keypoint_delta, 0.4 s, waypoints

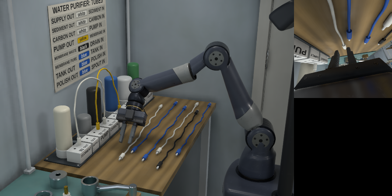R -86 674 1390, -24 75 -61, 96 7 -28, 26. Base. Camera 1526, 0 34 94, 100 0 0

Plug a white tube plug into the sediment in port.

R489542469503492488502486485 B500500500
